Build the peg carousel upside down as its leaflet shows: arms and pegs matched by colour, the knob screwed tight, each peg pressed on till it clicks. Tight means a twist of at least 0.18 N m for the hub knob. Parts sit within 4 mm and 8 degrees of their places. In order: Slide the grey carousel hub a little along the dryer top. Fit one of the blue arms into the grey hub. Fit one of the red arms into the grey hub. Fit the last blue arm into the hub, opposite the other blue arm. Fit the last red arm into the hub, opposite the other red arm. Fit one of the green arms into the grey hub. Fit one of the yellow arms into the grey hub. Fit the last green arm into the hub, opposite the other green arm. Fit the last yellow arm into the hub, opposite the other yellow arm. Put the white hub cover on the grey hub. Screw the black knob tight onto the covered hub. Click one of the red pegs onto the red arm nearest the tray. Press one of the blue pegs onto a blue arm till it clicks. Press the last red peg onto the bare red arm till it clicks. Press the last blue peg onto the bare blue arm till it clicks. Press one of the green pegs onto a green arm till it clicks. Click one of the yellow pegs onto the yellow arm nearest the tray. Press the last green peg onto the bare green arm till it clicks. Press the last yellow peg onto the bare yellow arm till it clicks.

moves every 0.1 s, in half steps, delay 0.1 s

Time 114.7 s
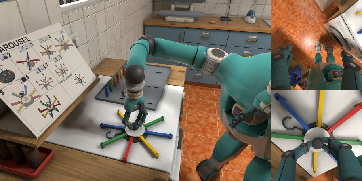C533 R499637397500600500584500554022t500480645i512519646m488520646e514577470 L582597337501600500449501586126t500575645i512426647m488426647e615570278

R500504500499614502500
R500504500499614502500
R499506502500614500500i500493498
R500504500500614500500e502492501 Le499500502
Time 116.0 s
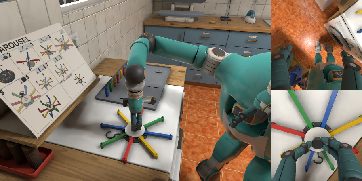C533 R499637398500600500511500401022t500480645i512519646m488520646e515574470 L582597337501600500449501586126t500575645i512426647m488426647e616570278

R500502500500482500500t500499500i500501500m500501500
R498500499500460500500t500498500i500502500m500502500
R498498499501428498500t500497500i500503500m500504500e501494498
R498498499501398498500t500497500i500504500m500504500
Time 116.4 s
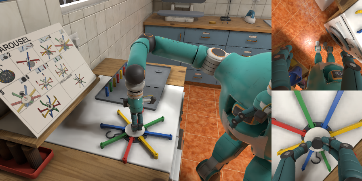C533 R499637398500600500525500403026t500478645i512521646m488521646e515574470 L582597337501600500449501586126t500575645i512426647m488426647e615570278

R500498500500386500500i500503500
R500500500500384500500t500498500m500501500
R498500499500386500500t500498500
R499500497501386498500i500501500
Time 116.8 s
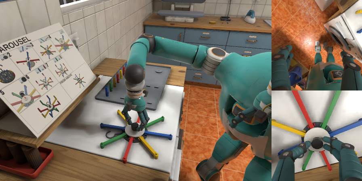C533 R499636398500600500588500452032t500475645i512524646m488525646e515575470 L582597337501600500449501586126t500575645i512426647m488426647e616570278

R501500498503384499500e498504496
R500500500500384500500
R500500500500386500500
R500500500501386498500e498502499
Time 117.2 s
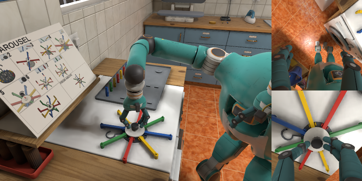C533 R499636397500600500593500537034t500474645i512525646m488525646e514576469 L582597337501600500449501586126t500575645i512426647m488426647e616570278

R501500498501384498500
R501500498500384500500
R501500498500384500500
R502500501501386498500e500500500
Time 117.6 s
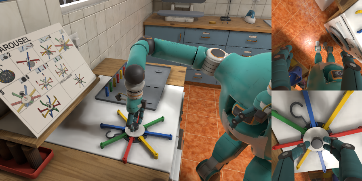C533 R499636397500600500532500595034t500474645i512525646m488525646e514578469 L582597337501600500449501586126t500575645i512426647m488426647e615570278

R502500501501386498500
R500500500500384500500
R502502501500384500500
R502500501500386500500
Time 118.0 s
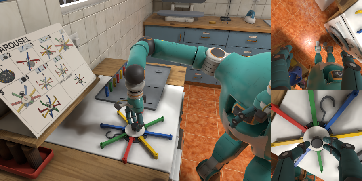C533 R499636397500600500448500585034t500474645i512525646m488525646e514578469 L582597337501600500449500586126t500575645i512426647m488426647e616570278

R500500500501386498500e500498500
R500500500501384498500
R499500502500384500500
R501500503500386500500
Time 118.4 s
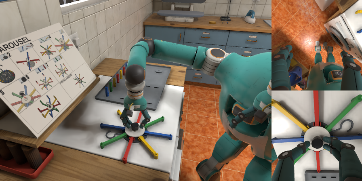C533 R500636397500600500401500514034t500474645i512525646m488525646e514579469 L582597337501600500449501586126t500575645i512426647m488426647e616570278

R499500502501384498500
R499500502501386498500
R499502502501386498500e500500500
R500500500500392500500
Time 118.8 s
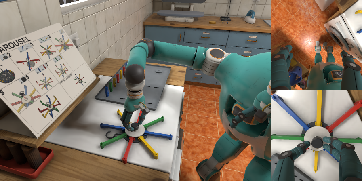C533 R499636398500600500425500434034t500474645i512525646m488525646e514581470 L582597337501600500449501586126t500575645i512426647m488426647e616570278

R500498500500432500500
R500500500
R498500499500496500500
R500500500
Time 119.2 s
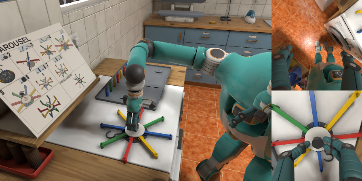C533 R499636398500600500468500405034t500474645i512525646m488525646e514581470 L582597337501600500449501586126t500575645i512426647m488426647e616570278

hold
R500500500500502500500t500504500i500497500m500497500
R501500498500506500500i500496500m500496500
R502500497500514500500t500504500
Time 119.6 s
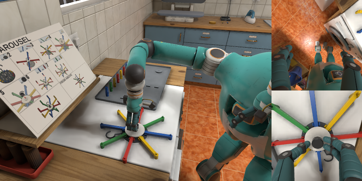C533 R499636398500600500468500405033t500474645i512525646m488525646e514581470 L582597337501600500449501586126t500575645i512426647m488426647e616570278

R502502497500536500500t500504500i500496500m500496500
R501504498500558500500t500501500i500501500m500501500
R500506500499582502500t500508497i500495499m500495499
R501506498499602502500t500515494i500491497m500490497e500496500
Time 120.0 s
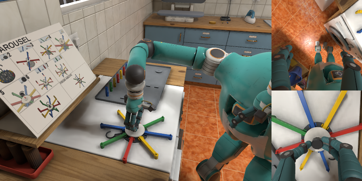C533 R500637397500600500444500417026t500478646i512521646m488521646e514581470 L582597337501600500449501586126t500575645i512426647m488426647e616570278

R501504498500612500500t500513495m500490497
R500502500500614500500t500513495i500491497m500489496
R500502500500612500500t500514495i500490497m500487496e502490501
R500502500499614502500t500516494i500489496m500486495
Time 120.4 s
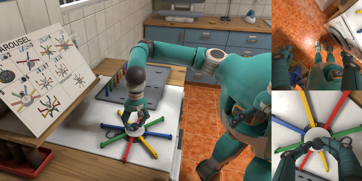C533 R500637397500600500401500483023t500480644i512519645m488521646e514581469 L582597337501600500449501586126t500575645i512426647m488426647e615570278

R500502500499612502500t500517493i500487496m500485495
R501502498500612500500i500488496
R501502498500614500500
R498502499499614502500
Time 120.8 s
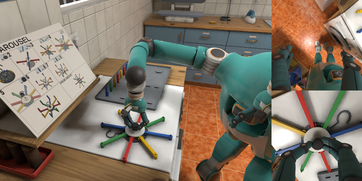C533 R500638397500600500422500563022t500481644i512519645m488521646e514579469 L582597337501600500449501586126t500575645i512426647m488426647e616570278

R500502500499614502500e502488501
R500502500497612501500
R500502500498612499500
R498502499500612500500
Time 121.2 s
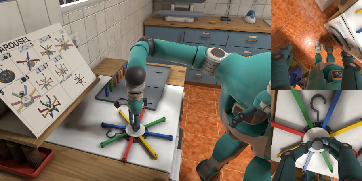C533 R500638397500600500497500600022t500481644i512519645m488521646e514578469 L582597337501600500449501586126t500575645i512426647m488426647e616570278

R498502499500612500500
R498502499499612502500
R500502500499612502500e500490500
R500502500499612502500
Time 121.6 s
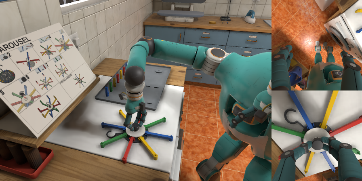C533 R499638397500600500573500568022t500481644i512519645m488521646e514578469 L582597337501600500449501586126t500575645i512426647m488426647e616570278

R500502500499614502500
R497502501500614500500
R499502502500612500500
R500502500499614502500e502492501
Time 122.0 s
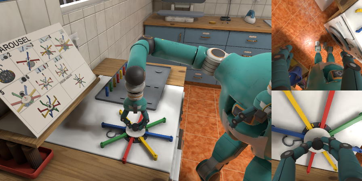C533 R499638397500600500599500490022t500481644i512519645m488521646e514577469 L582597337501600500449501586126t500575645i512426647m488426647e615570278

R500502500499614502500
R500502500499614502500
R502502501500612500500t500516494e501492498 Le500502500
R499502502500604500500
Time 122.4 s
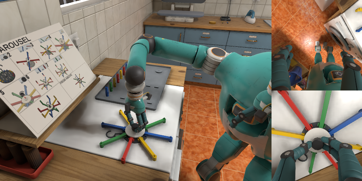C533 R499638397500600500557500418022t500481644i512519645m488521646e515575469 L582597337501600500449500586126t500575645i512426647m488426647e616570278

R499502502500564500500
R499502502500522500500
R499502502502504501500
hold
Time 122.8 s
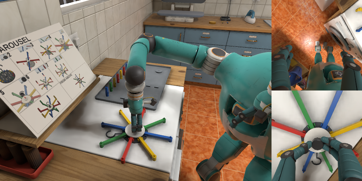C533 R500638397500600500511500401022t500481644i512519645m488521646e515574469 L582597337501600500449501586126t500575645i512426647m488426647e616570278

hold
R500500500t500512496i500491498m500489497
R498498499500496500500t500504499i500497499m500496499
R498498499500482500500t500499500i500501500m500501500
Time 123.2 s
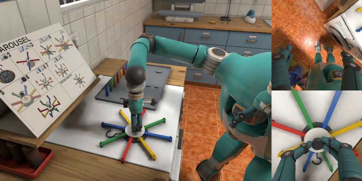C533 R500638397500600500511500401023t500480645i512519646m488521646e515574469 L582597337501600500449501586126t500575645i512426647m488426647e616570278

R497496501500460500500t500498500i500502500m500502500
R500496500500428500500t500498500i500503500m500503500
R498496499501400498500
R498498499501386498500m500501500e499502497
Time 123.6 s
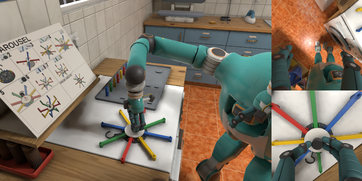C533 R499637397500600500550500413028t500477645i512522646m488523646e515575469 L582597337501600500449501586126t500575645i512426647m488426647e616570278

R499500497500384500500t500499500
R501500498500384500500
R501500498501384498500t500499499
R498500499501386498500
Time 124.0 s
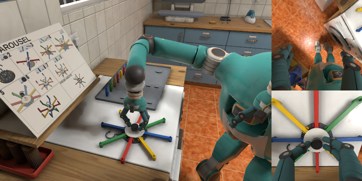C533 R499637397500600500598500483030t500476645i512523646m488524646e514576469 L582597337501600500449501586126t500575645i512426647m488426647e616570278

R498500499500386500500e499498502
R501500498500384500500
R503498499500386500500t500499500i500501500
R503500499501384498500t500499501
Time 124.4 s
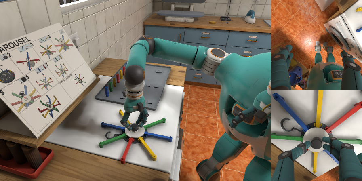C533 R499637396500600500577500564031t500475644i512523646m488524646e514577469 L582597337501600500449501586126t500575645i512426647m488426647e616570278

R500500500501384498500
R500502500500386500500
R500500500500386500500i500501500m500501500e500500500
R502500501500384500500
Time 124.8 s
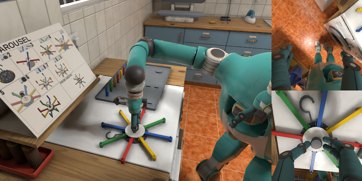C533 R499637396500600500500500600033t500474645i512524646m488524646e514579469 L582597337501600500449501586126t500575645i512426647m488426647e616570278

R503500499500384500500
R502502501502384501500
R500500500501386498500t500499500
R500500500501384498500i500501501m500500501e500498500
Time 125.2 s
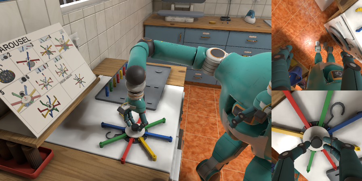C533 R500637396500600500423500564033t500474645i512524646m488525646e514580469 L582597337501600500449501586126t500575645i512426647m488426647e616570278

R502500501500386500500
R501498503500386500500
R499500502501384498500
R499500502501384498500
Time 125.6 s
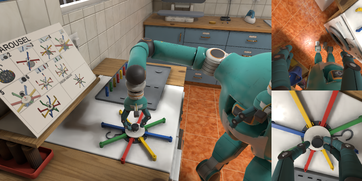C533 R500637397500600500402500482035t500473645i512526647m488525647e514580469 L582597337501600500449501586126t500575645i512426647m488426647e615570278

R499500502501386498500e500500500
R499500502500386500500
R500500500500392500500
R500502500500434500500
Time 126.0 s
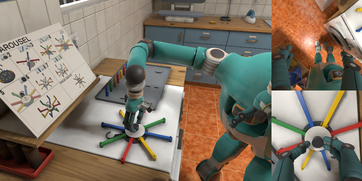C533 R500637397500600500450500413035t500473645i512526647m488525647e514581470 L582597337501600500449500586126t500575645i512426647m488426647e616570278

R498500499500476500500
hold
hold
R502500497500506500500t500504501i500495500m500495500
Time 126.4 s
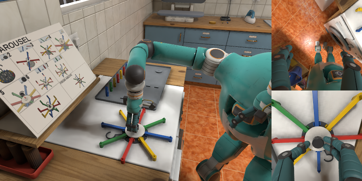C533 R499637397500600500469500405035t500473645i512526647m488525647e514582470 L582597337501600500449501586126t500575645i512426647m488426647e616570278

R503500495500514500500m500494500
R502502497500536500500t500505500i500494500m500494500
R501504498500558500500t500502499i500498499m500498499
R500506500500584500500t500507497i500496498m500495498e501492498
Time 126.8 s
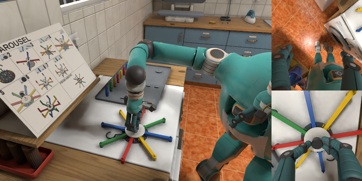C533 R500637396500600500450500413026t500477646i512520647m488521647e513582469 L582597337501600500449501586126t500575645i512426647m488426647e616570278

R500506500500604500500m500495498
R501502498499610502500t500507498i500495499m500493498
R500502500499610502500t500510497i500492498m500491497
R500502500499612502500t500513495i500490497m500488496
